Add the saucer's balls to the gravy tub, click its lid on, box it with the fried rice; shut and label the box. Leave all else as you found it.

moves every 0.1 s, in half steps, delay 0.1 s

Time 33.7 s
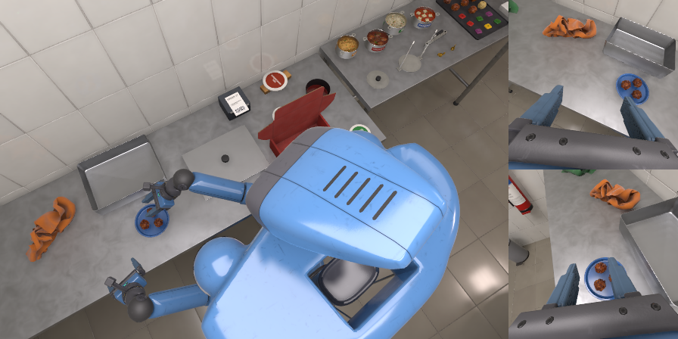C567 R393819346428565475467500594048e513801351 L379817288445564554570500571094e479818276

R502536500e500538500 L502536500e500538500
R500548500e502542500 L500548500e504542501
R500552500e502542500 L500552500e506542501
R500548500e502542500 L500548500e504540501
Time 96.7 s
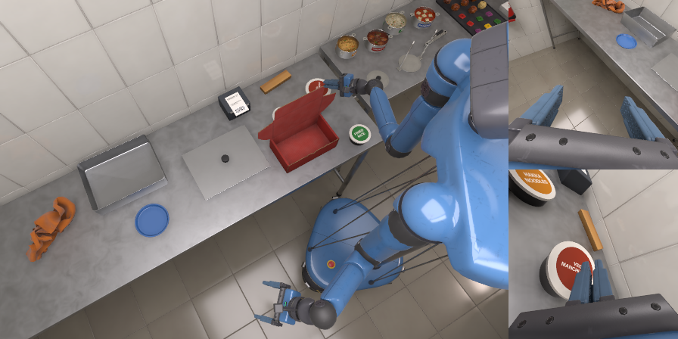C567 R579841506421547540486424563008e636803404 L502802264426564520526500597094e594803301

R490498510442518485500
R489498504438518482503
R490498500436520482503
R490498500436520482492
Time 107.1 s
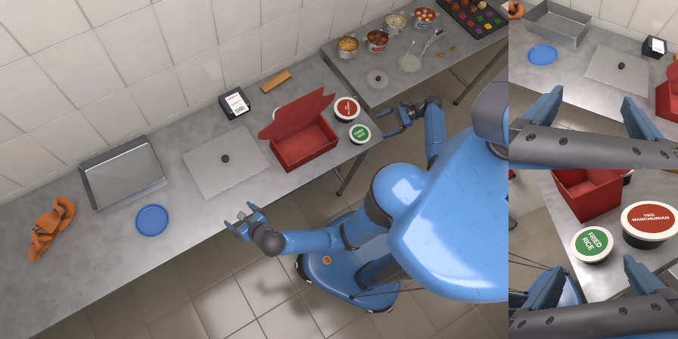C567 R637851449421559486483500598094e672803379 L482802335450564558576500565094e579803314

hold
hold
R486520497
R472542497
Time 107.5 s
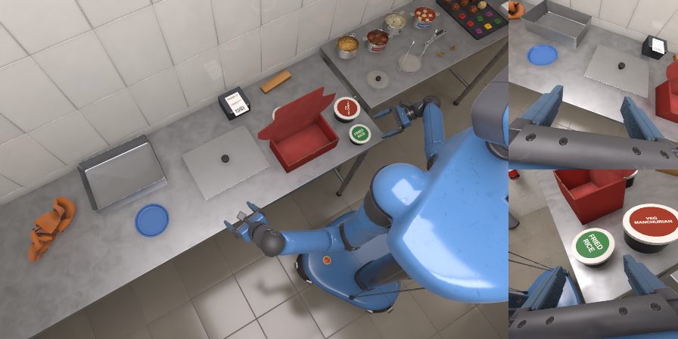C567 R635853449420559486483500598094e672803379 L482802335450564558576500565094e579803314

R467548494
R468540496500502500500
R474530495
R478520496
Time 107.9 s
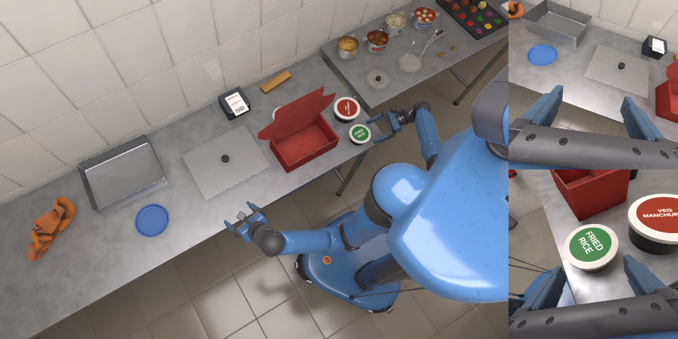C567 R629862448420559486483500599094e672803380 L482802335450564558576500565094e579803314

R478516496
R476514495
R476514495
R478512496
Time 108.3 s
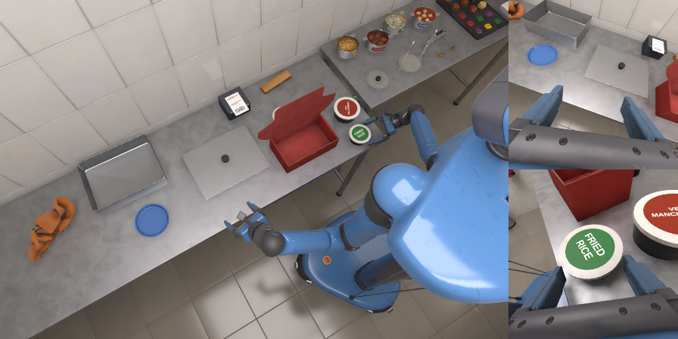C567 R623866447420559486483500599094e671803380 L482802335450564558576500565094e579803314

R488508498
hold
hold
R500498500500500500496
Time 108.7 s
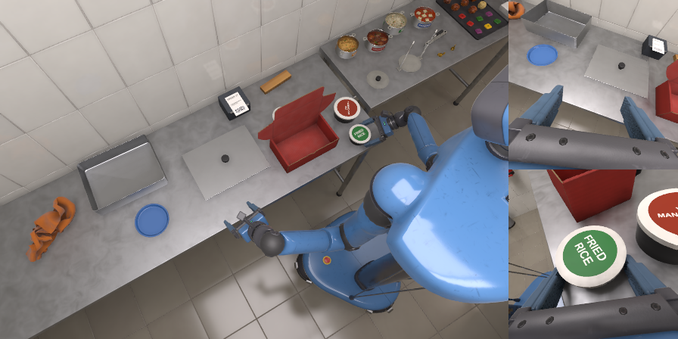C567 R622867446420559487483500599094e671803380 L482802335450564558576500565094e579803314

hold
hold
hold
hold
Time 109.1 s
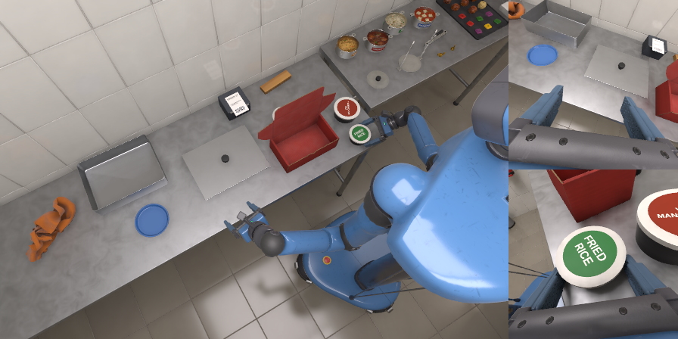C567 R622866447420559487483500599090e671803380 L482802335450564558576500565094e579803314

R502500500500500500496
hold
R500498500500500500496
hold
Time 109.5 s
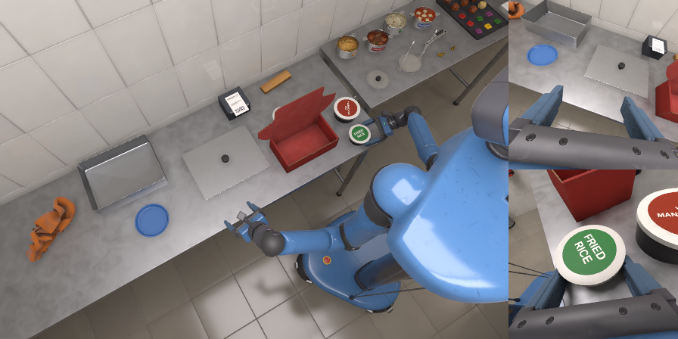C567 R622867447420559487483500599086e671803380 L482802335450564558576500565094e579803314

R500498500500500500496
hold
hold
R500472500
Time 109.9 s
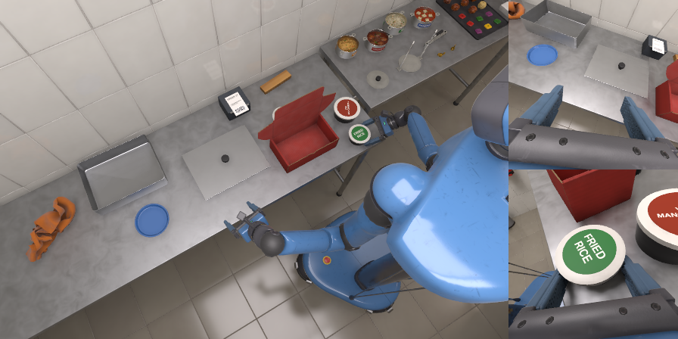C567 R622867447420559487483500599086e671803380 L482802335450564558576500565094e579803314

R498446500
R492432498500498502500
R483428495
R463422491500496502500
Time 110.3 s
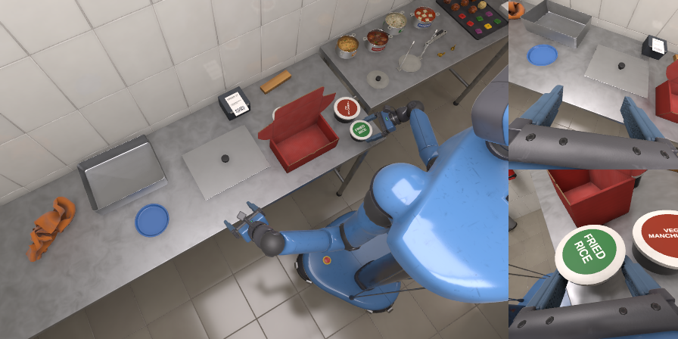C567 R620853446420559486483500598086e671803376 L482802335450564558576500565094e579803314

R443416487500492500500
R432418485500490502500
R424426483500492502500
R414442481500490502500
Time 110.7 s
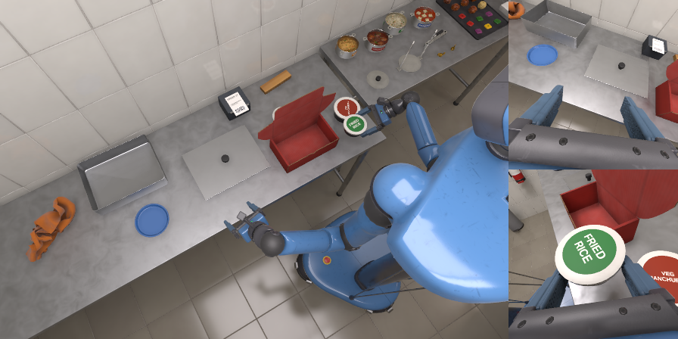C567 R606836443422559481477500597086e671803376 L482802335450564558576500565094e579803314

R406460480500488502500
R400482479500488502500
R397502476500488502500
R396514478500488502500
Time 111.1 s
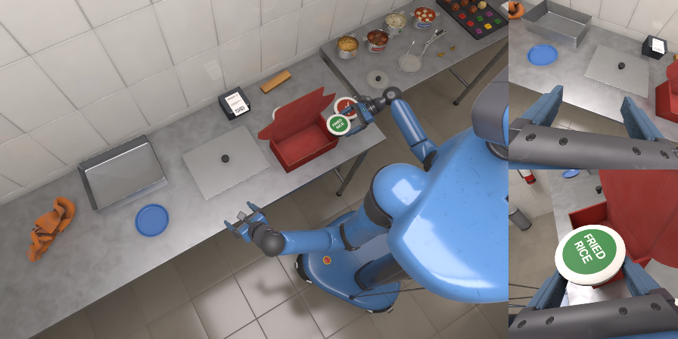C567 R584831438424559474468500595086e667803383 L482802335450564558576500565094e579803314

R396518478500486502500
R396520478500486502500
R396520478500488500500
R398520478502488500500
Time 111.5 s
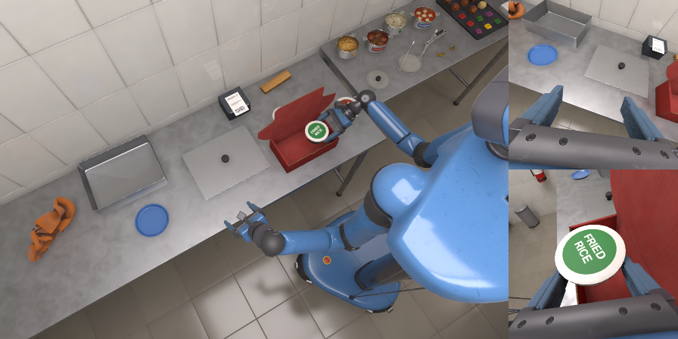C567 R561836433427559466458501591086e657800393 L482802335450564558576500565094e579803314

R400518479502488502500
R414516481500490502500
R431512487500494500500
R462506495500496500500
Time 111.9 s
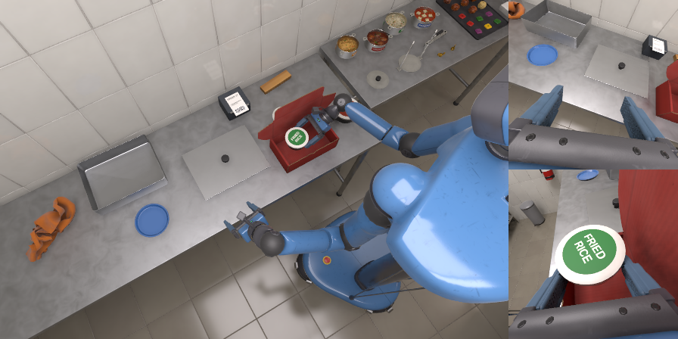C567 R542839429429559460451500587086e644795400 L482802335450564558576500565094e579803314

hold
R502500500
hold
hold
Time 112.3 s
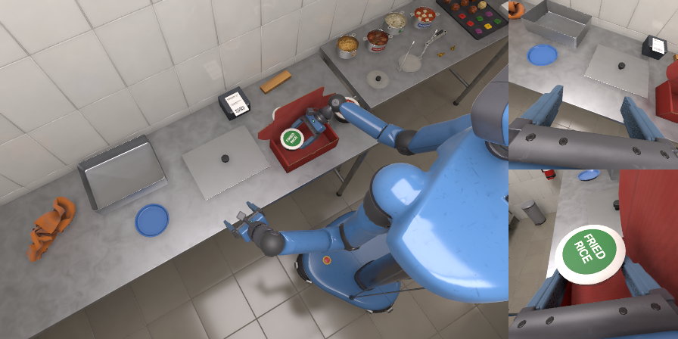C567 R541839428430558460451500587086e642794400 L482802335450564558576500565094e579803314

hold
R502524502
R502548502502502500500
R502552502
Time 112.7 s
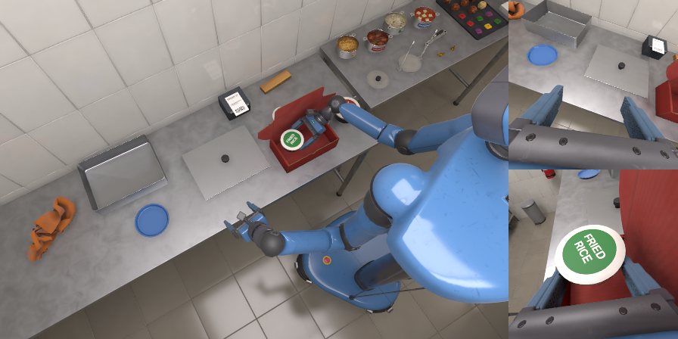C567 R541845429429559460451500587086e642794401 L482802335450564558576500565094e579803314

R502550500500500500500
R502548500
R502548502
R502548502
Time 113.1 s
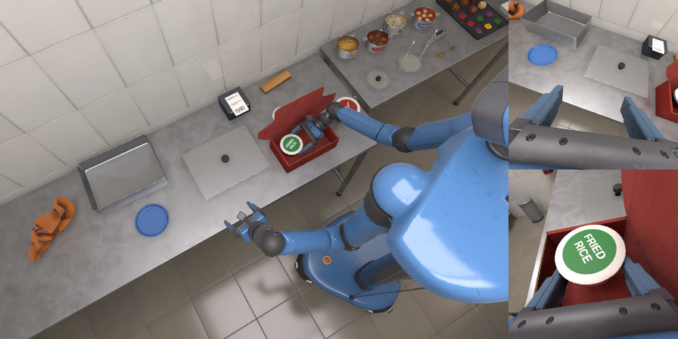C567 R541856429429559460451500587086e639792404 L482802335450564558576500565094e579803314

R500546500
R500536498
R502524500
R502518500
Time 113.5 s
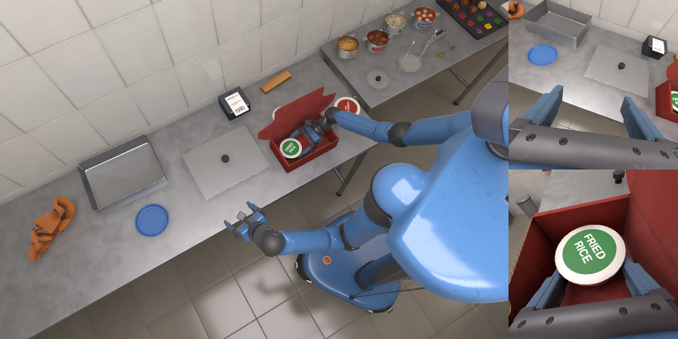C567 R541865429429559460451500587086e634789407 L482802335450564558576500565094e579803314

R500516500500500500510
hold
hold
hold
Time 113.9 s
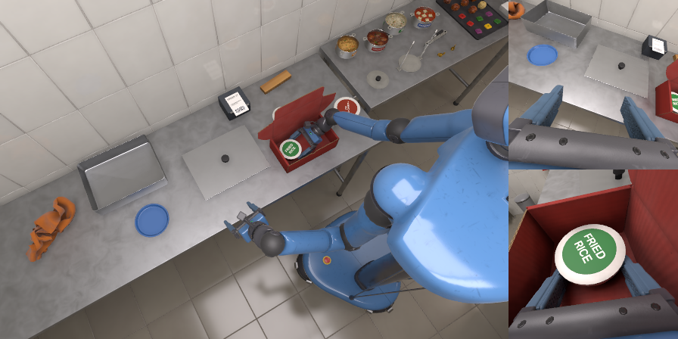C567 R541866429429559460451500587094e632787409 L482802335450564558576500565094e579803314

hold
hold
R511494504 L529498540498508500500
R523486508 L558496580494516499500
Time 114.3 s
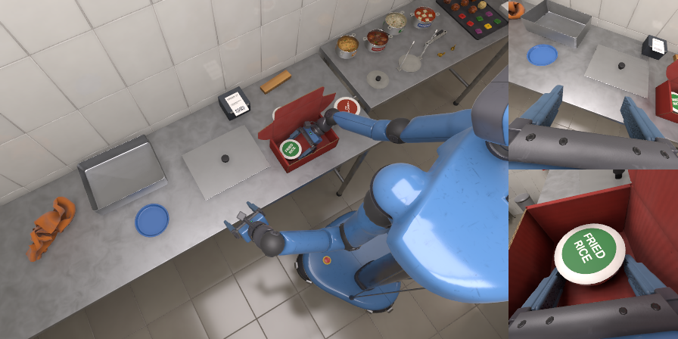C567 R542866429430559460451500587094e634788409 L484802339452565559577500563094e581803315

R524478513 L571494595494520499500
R522472510 L573492595494520499500
R515458507 L572494593494520499500
R507446503 L568496592496520499500
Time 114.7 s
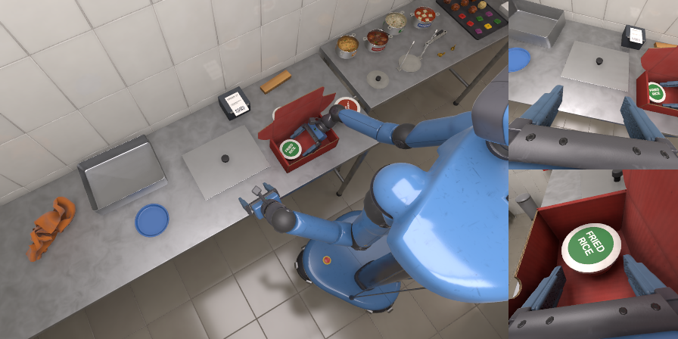C567 R546860432429559461451500587094e641793404 L500801360461568562586503551094e589803314

R502440500 L566496592496520499500
R502440500 L568496592494520499500
R506440501 L570494593494520499500
R513444505502498498500 L569494595494520497500
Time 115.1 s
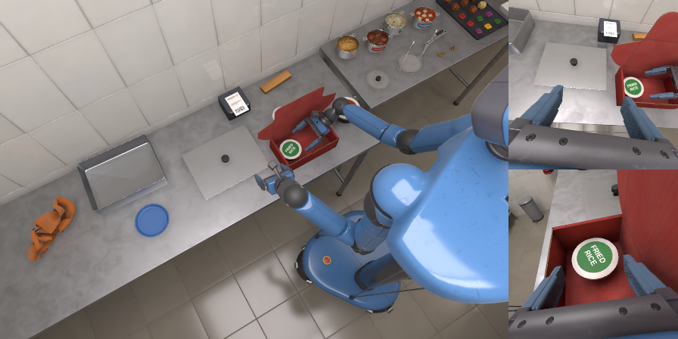C567 R547846432429559461451500587094e645795401 L514800380471571564592504538094e590803311

R539460509510490492500 L569496595496520497500
R564476516518480483500 L570496593496520499497
R580488519523476478500 L568496592494520499500
R588494521525474478500 L568496592494522497500
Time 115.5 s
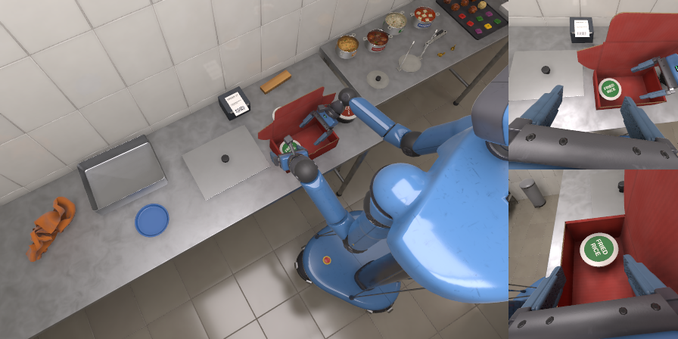C567 R560840435441571461441495580094e649797400 L529799400480574564597505524094e583803314

R592494522526474479500 L569494595494522497500
R591494524526474479497 L570494593494520499500
R589496525525474476500 L570494593494520499500
R586496531525474476496 L570496593494520497500
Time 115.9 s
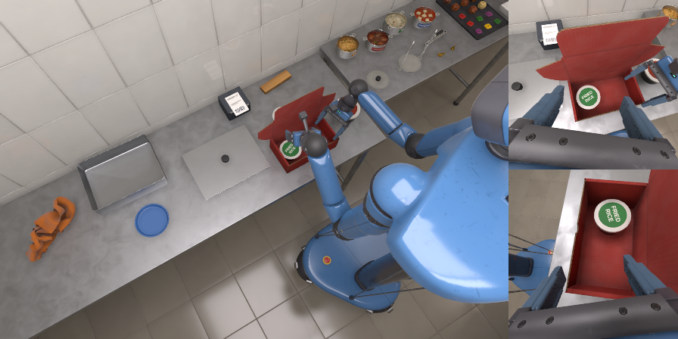C567 R579839440461586467426492567094e653798398 L545798420491577563600505509091e577802327

R578500537525474476500 L570502591494520497500
R571502544525474478500 L571510587494520499500
R565504553522478482500 L572526581494520499500
R559508564517484485500 L574542571496520499500
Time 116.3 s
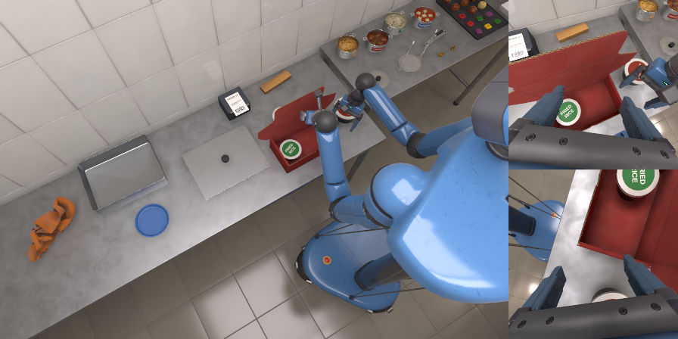C567 R595839450480596478414494551090e654798399 L560801439501581559600504493091e576799341

R549512573512488488500 L574560559496518497500
R538514579510490492500 L570572548496514497500
R529516583507492493500 L566582539496512499500
R525518584507492493500 L565588535496514499500
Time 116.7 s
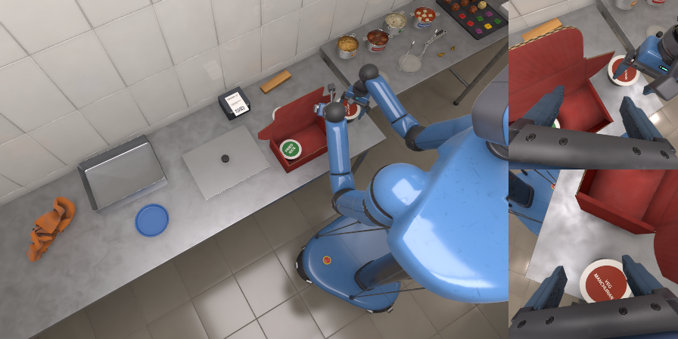C567 R604842467488598484410496543090e652795408 L576816450508583556598502482091e579798344

R523518584510492492500 L563590532498514500500
R523518584510492492500 L561590530498512500497
R523516584509492494500 L563588530496512497500
R521516579509492494500 L561586530496512497500
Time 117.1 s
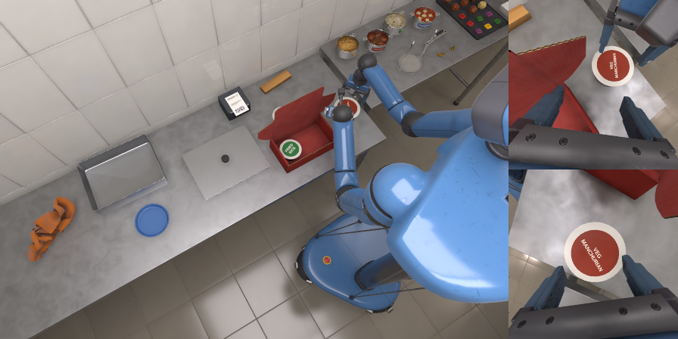C567 R609846485494599489407499538090e649788420 L590835458514584552596501472090e582797348

R518514567507494495500 L554576527496512499500
R513508549507496497500 L541560520498510500500
R507504526 L522532510
R501500506502500498500 L506510501
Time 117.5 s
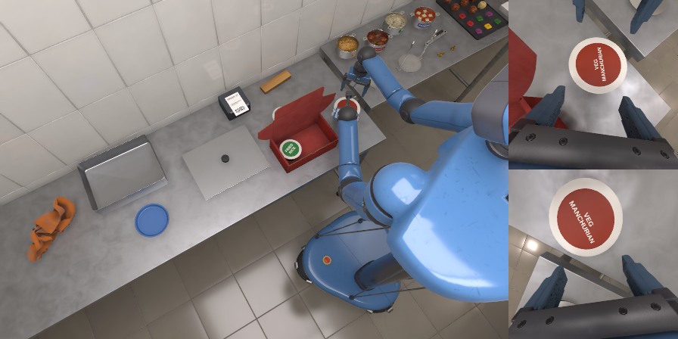C567 R613849497497600493406500534090e647782428 L600849462518585550594500466088e584795353

hold
hold
R500500498
hold
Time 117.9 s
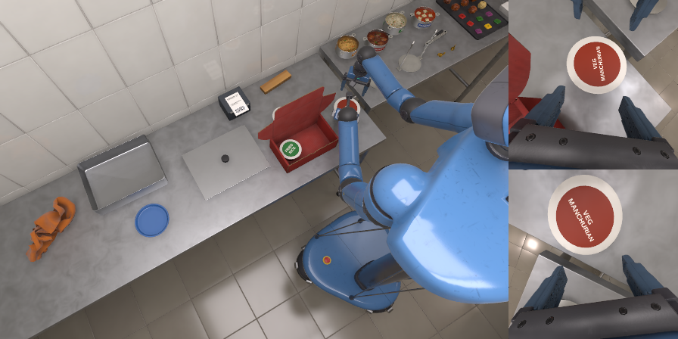C567 R612848496498600494406500535090e647782428 L600848462518585550594500466088e584795353

L502500502
hold
R500500500 L500498502
hold
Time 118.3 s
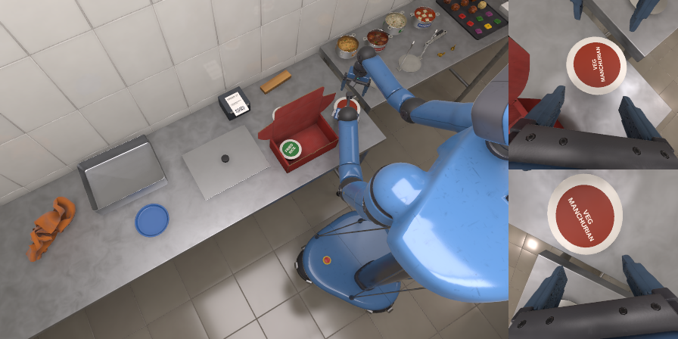C567 R612849497498600494406500535090e647782428 L600849462518585550594500466088e584794353

hold
hold
R497520493 L503522505
R496542489 L506544509
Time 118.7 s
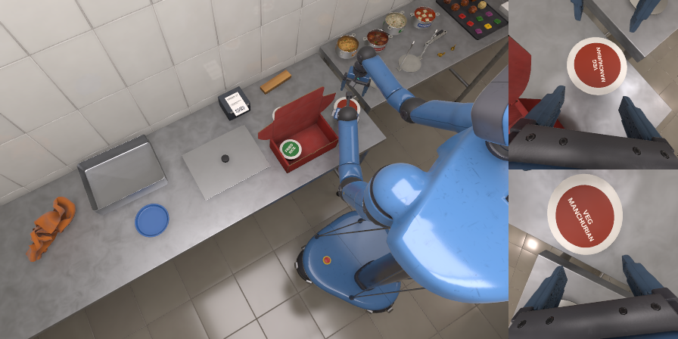C567 R612850496498600494406500535090e647782428 L600850463518585550594500466088e584794354

R498546489 L505546507
R499538494 L503540505
R499534496500498502500 L502536502
R498530498 L500532500
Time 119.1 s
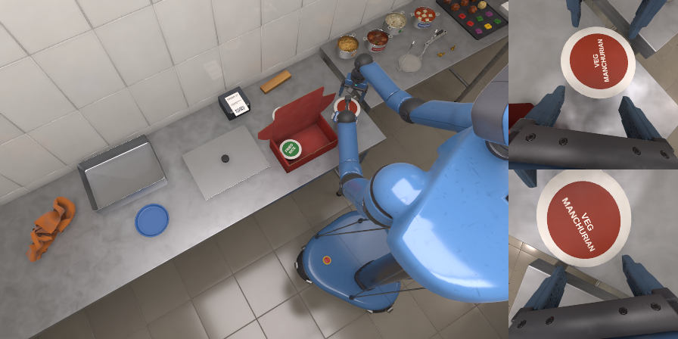C567 R612859495497600494406500534090e646782428 L601860464518585550594500466088e585793357

R499518496500500500500 L501520504
R498506491 L504506509
R498500489 L506498511
R498500491 L504498511
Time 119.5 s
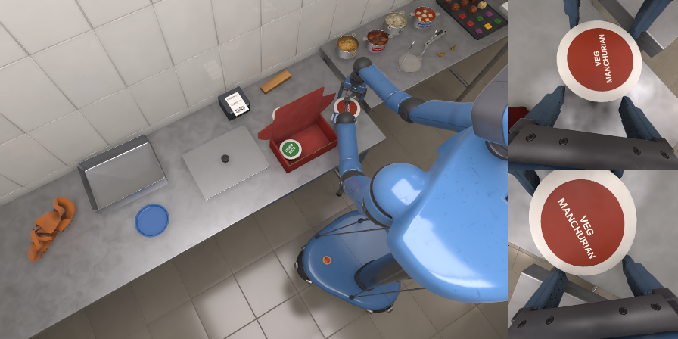C567 R611862493497600494406500534090e646782427 L601862466518585550594500466088e585791360

R498500491 L504498511
R498498491 L504500511
hold
R499500496498500500497 L501498504
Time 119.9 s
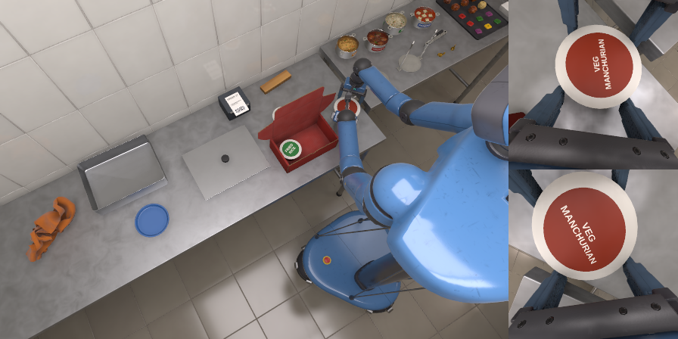C567 R611862492497600494406500534090e647783426 L602863468518585550594500466089e586790362

hold
hold
hold
hold
